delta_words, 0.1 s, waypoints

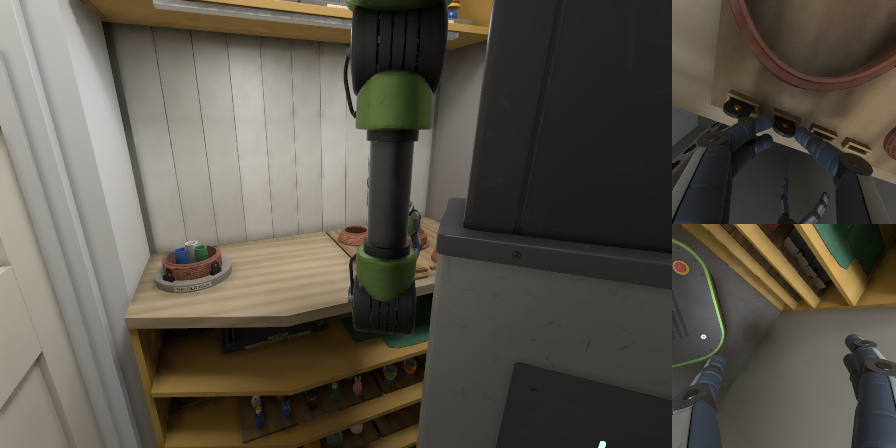R 476 502 567, 10 89 45, 38 -45 81, 126, tips 0 -75 146, 12 74 147, -12 74 147. L 195 379 775, 7 98 -16, 78 5 62, 22, tips 0 20 146, 12 -20 147, -12 -19 147. Base. Camera 1239, 0 32 95, 100 0 0

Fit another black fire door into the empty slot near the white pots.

R left 1 away 1 tipaway 0i500500500m500500500 L left 1 up 1 tipaway 0 close 17t500497500i500502500m500501500 B500500500
